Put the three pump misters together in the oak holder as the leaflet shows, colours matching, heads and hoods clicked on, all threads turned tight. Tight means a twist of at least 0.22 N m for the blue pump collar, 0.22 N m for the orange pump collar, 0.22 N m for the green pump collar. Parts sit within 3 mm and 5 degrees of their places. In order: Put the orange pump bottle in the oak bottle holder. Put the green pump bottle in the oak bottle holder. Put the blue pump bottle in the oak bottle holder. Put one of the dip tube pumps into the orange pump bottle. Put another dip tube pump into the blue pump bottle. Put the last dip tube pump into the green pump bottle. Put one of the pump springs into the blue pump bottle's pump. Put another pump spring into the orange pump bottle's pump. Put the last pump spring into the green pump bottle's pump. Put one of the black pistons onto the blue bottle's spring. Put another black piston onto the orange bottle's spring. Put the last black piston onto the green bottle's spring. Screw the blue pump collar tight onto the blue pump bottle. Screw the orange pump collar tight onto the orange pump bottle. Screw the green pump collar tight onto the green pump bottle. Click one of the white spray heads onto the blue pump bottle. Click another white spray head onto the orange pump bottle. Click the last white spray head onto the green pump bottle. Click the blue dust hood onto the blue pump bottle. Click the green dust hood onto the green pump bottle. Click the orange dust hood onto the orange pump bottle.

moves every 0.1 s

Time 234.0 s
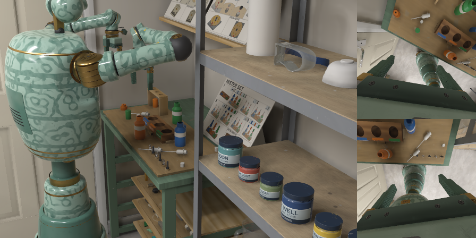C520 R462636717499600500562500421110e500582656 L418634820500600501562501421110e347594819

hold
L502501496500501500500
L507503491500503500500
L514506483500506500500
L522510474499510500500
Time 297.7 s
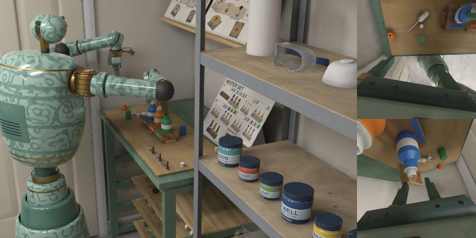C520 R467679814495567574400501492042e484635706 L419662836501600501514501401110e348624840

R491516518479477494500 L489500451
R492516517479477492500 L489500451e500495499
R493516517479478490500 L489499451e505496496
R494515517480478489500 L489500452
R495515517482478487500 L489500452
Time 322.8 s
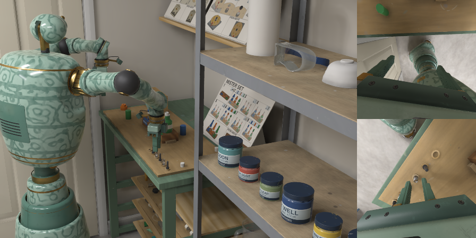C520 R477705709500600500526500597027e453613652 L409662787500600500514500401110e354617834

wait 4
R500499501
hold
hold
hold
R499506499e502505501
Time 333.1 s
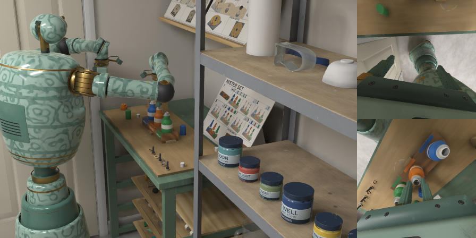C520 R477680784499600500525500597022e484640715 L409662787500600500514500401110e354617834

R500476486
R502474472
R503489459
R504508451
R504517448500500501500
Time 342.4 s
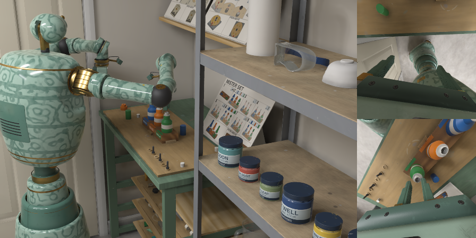C520 R486675760500600500525500597025e481637690 L409662787500600500514500401110e354617834

R490496469
R487516462
R486525460500501501500
R486526461e476470463
R486527462e475474468
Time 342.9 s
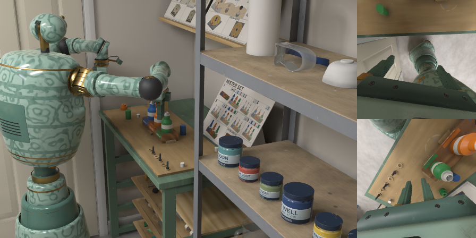C520 R480682740501600500525500597025e471622669 L409662787500600500514500401110e354617834

R487527462
R487527462
R488526466
R490524473
R493521480
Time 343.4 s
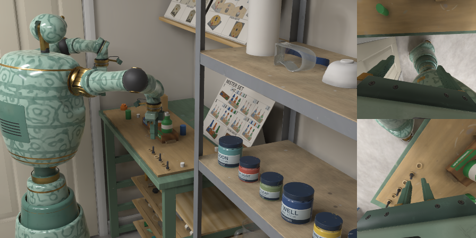C520 R473697721500600500525500597025e459612658 L409662787500600500514500401110e354617834

R496516488
R498510494500501500500
R499504498
R500501500
hold
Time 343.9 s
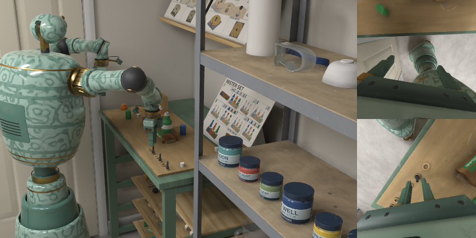C520 R472702718500600500525500597025e459611657 L409662787500600500514500401110e354617834

hold
R500502501
R501506502
R501510501
R500512500
R500509500
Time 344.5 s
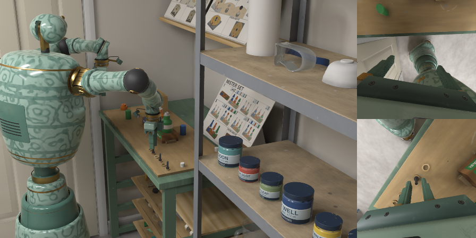C520 R472707719500600500525500597025e461613659 L409662787500600500514500401110e354617834

R500505500
R500502500
hold
hold
R499500500500500500475
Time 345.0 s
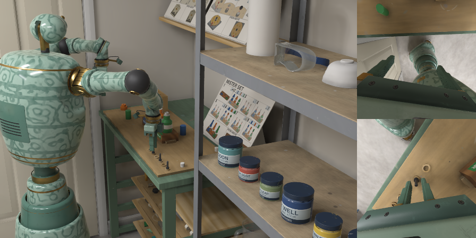C520 R473708718500600500525500597025e462614659 L409662787500600500514500401110e354617834

hold
R500499500
hold
hold
hold
R499493500
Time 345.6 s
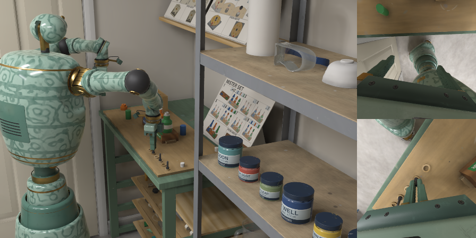C520 R473708718500600500525500597006e462614659 L409662787500600500514500401110e354617834

R499485503500499500500e495498495
R499477513500498501500
R498472525500498501500
R498473537500497500500
R497477544500496500500
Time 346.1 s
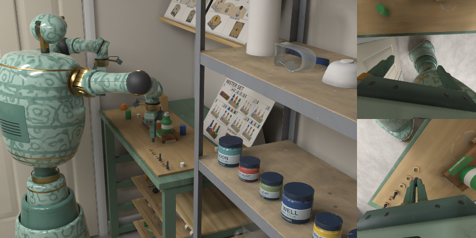C520 R472696729500600500522500598006e464617662 L409662787500600500514500401110e354617834

R497479547500495500500
R497478548500495500500
R497478548500496500500
R498478548500496499500
R497478548500495499500
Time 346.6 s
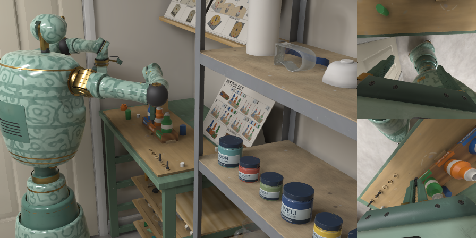C520 R471684755500600500514500599006e479635684 L409662787500600500514500401110e355617834

R497478548500495499500e514517559
R497478548500496499500
R497477548500496499500
R496478547500496499500e503489553
R497478547500496499500e500480548
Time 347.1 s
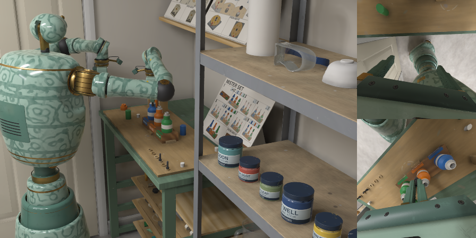C520 R469672782500600499506501600006e484637715 L409662787500600500514500401110e354617834

R497480547501496500500e497479544
R497485546501496500500
R498497539501496499500
R498509530
R499513516501499500500
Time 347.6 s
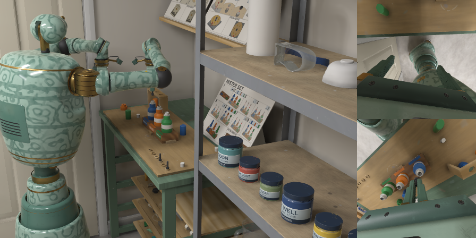C520 R468668805500600499499501600006e480631737 L409662787500600500514500401110e355617834

R499512505
hold
R500502499
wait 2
R499500500
hold
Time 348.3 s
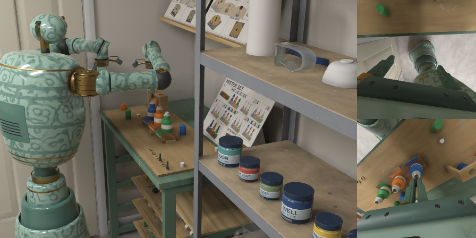C520 R468671806500600500499500600006e480633738 L409662787500600500514500401110e355617834

R499501500
R499503500
R499504500
R499505500
R499505500
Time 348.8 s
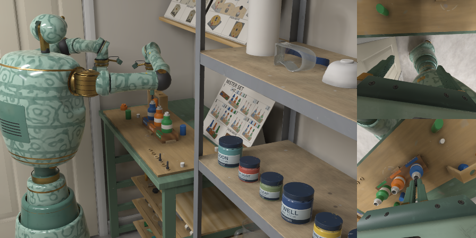C520 R468673806500600500499500600006e480634738 L409662787500600500514500401110e355617834

R500505500
R500504500
R500503499
R499502499
hold
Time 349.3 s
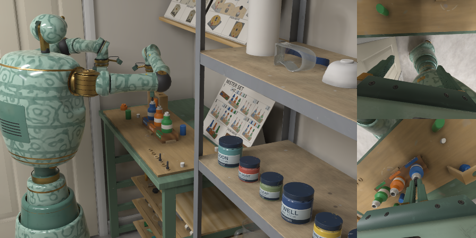C520 R468676806500600500499500600006e480636737 L409662787500600500514500401110e355617834

R500501500
R500503500
R499504500
R499504500
R500504499
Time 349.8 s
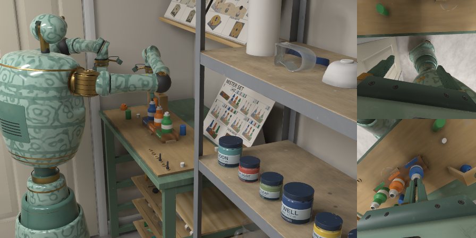C520 R467678806500600500499500600006e480637738 L409662787500600500514500401110e355617834

R500504499
R500504500
R500500500
R500499500
hold
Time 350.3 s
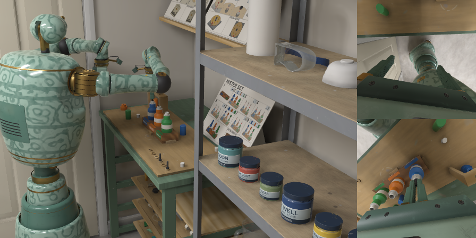C520 R468678806500600500499500600006e480637737 L409662787500600500514500401110e355617834

hold
hold
hold
R500500499500500500513
hold
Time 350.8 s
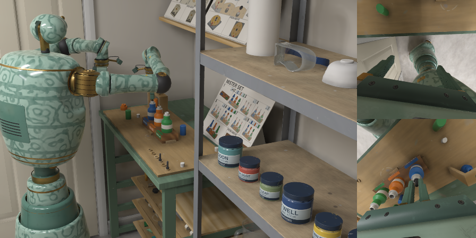C520 R468678806500600500499500600019e480637737 L409662787500600500514500401110e355617834

R499500500
R499499500
hold
hold
R500493500
R500484499
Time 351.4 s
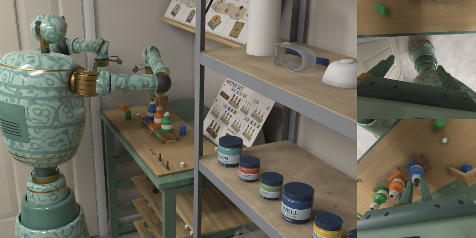C520 R468677806500600500499500600019e480637737 L409662787500600500514500401110e355617834

R500471495501500499500
R501464487500500499504
R503476471
R505494457
R506507451500500501500
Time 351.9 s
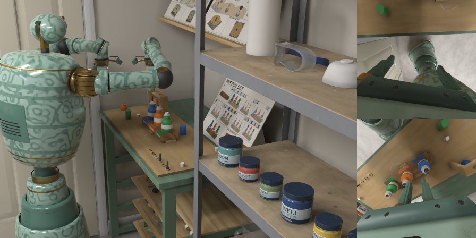C520 R469665797501600500499500600023e483630727 L409662787500600500514500401110e354617834

R506515450
R505518451
R505518451
R505519450
R506519451500500501500
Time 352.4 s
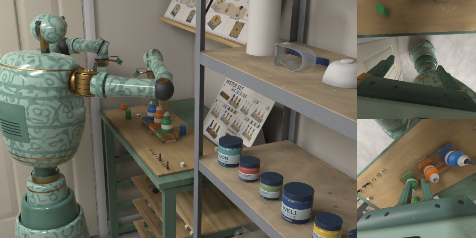C520 R472674767501600501499499600023e483634698 L409662787500600500514500401110e354617834

R506518451
R505517451
R505517452
R505518452
R506517452
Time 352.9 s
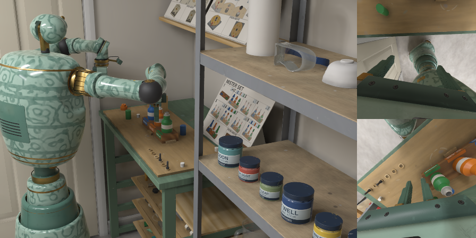C520 R476684740501600500499500600023e471626668 L409662787500600500514500401110e354617834

R506517452500501501500
R506517452e466485466
R506517452e466489470
R506518453
R505518455500500499500
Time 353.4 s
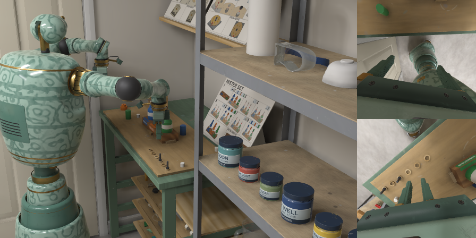C520 R479694713500600500499500600023e452617650 L409662787500600500514500401110e354617834

R504518462
R504517471
R503514483
R501510493
R500505497
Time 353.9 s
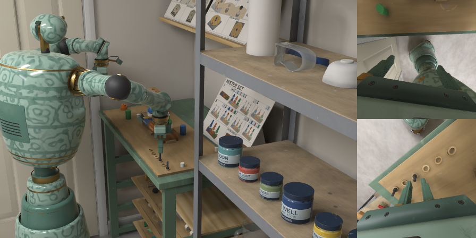C520 R481703700500600500499500600023e445615646 L409662787500600500514500401110e354617834

hold
hold
hold
R499505500
R498511500
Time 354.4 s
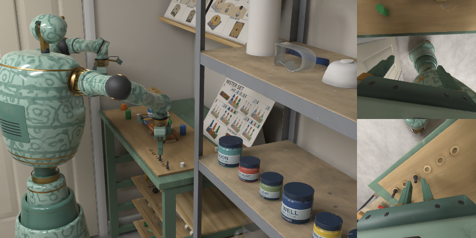C520 R481705699500600500499500600023e446615646 L409662787500600500514500401110e355617834

R499511500e502507499
R499508499e501506499
R499504499
hold
hold
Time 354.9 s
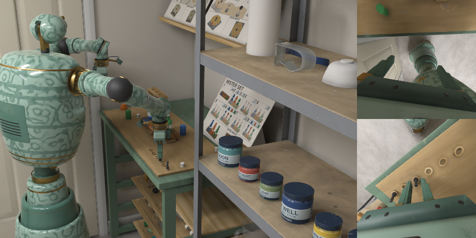C520 R480708699500600500499500600023e447617646 L409662787500600500514500401110e354617834

R500500500500501500476
hold
hold
hold
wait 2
R500493501
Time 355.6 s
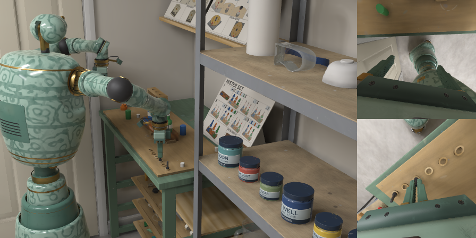C520 R480708699500600500500500600006e447617646 L409662787500600500514500401110e355617834

R499485503
R499476513
R499472525
R498473536500499501500
R497476543
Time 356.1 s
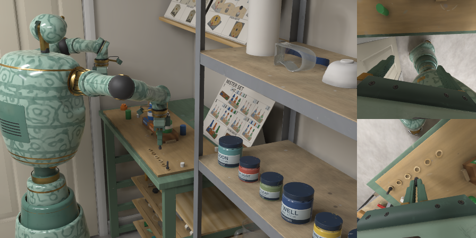C520 R480696709500600500499500600006e450616649 L409662787500600500514500401110e354617834

R497478545
R498478546
R498478546500500500500
R498478546
R498478547
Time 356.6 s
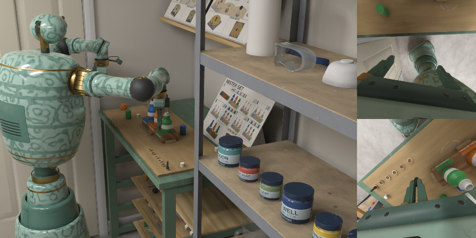C520 R479684735500600500499500600006e467623664 L409662787500600500514500401110e355617834

R498478547
R498477546
R498477546499499499500
R498477547
R498478547e515505555
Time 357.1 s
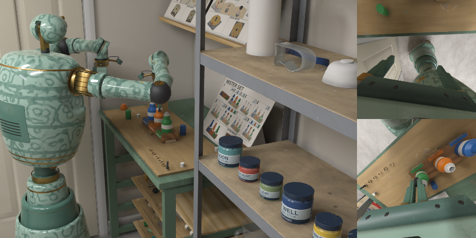C520 R478672761500600500499500600006e481634691 L409662787500600500514500401110e355617834

R497481547
R497486545
R498498538
R499508528501500499500
R499512515
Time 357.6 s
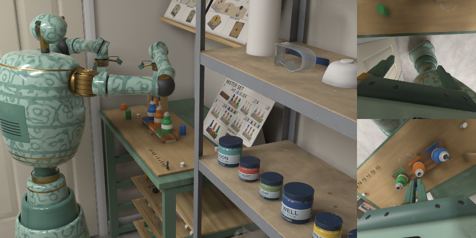C520 R477668783500600500499500600006e484634715 L409662787500600500514500401110e355617834

R499511505
R500506500
hold
hold
hold
R499500500
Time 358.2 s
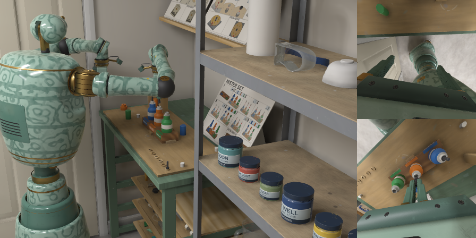C520 R477671784500600500499500600006e484636716 L409662787500600500514500401110e355617834

R499501500
R499502500
R499504500
R500505500
R500504500
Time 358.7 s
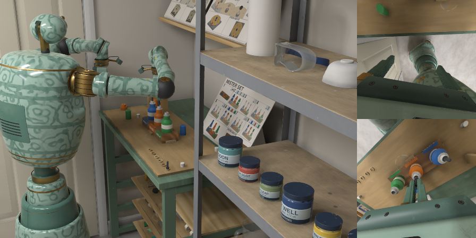C520 R477673784500600500499500600006e484637716 L409662787500600500514500401110e355617834

R499504500
R499505500
R500504500
R500502500
R500502499
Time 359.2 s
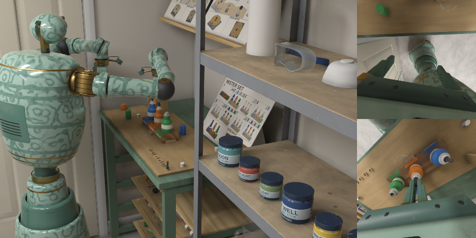C520 R477675784500600500499500600006e484638716 L409662787500600500514500401110e355617834

hold
R499502500
R499503500
R499504500
R500505500
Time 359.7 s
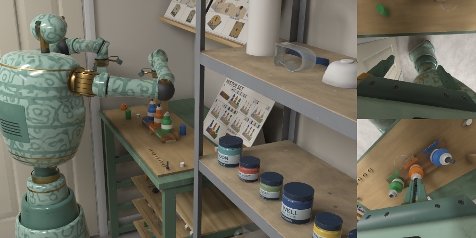C520 R477677784500600500499500600006e484639715 L409662787500600500514500401110e355617834

R500505500
R500504500
R500500500
hold
R500500500
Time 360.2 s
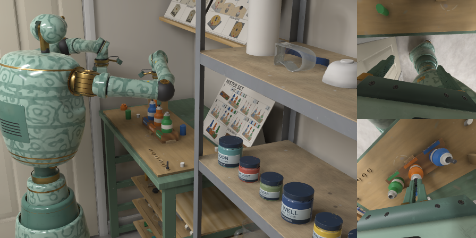C520 R477678785500600500499500600006e484639715 L409662787500600500514500401110e355617834

hold
hold
hold
R499500499500500500514
hold
hold
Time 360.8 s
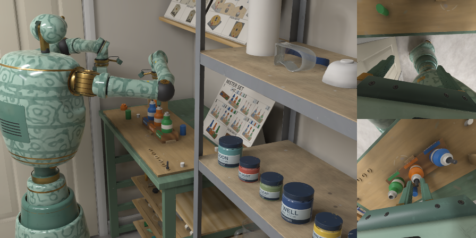C520 R477678784500600500499500600020e484639715 L409662787500600500514500401110e355617834

R500499500
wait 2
R499493500
R500484499
R500472495
R501465488500499500504
